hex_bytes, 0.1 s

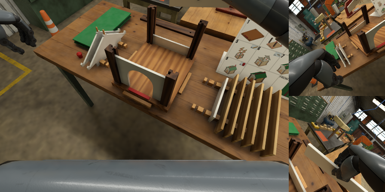R 215 272 620, 11 97 20, 11 -22 97, 3, tips 17 36 123, 24 56 125, 6 55 124, -13 53 121. L -381 304 360, 0 100 0, -42 0 -91, 22, tips 17 -27 124, 25 -66 125, 6 -66 124, -14 -66 121. Base. Head 0 60. Camera 615, 0 87 50, 100 0 0

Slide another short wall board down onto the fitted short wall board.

8D68938187E37DB8E1FFF800800800800800800800800800800800800800800800800800800C48800800800800800800800800800800800800800800800800800
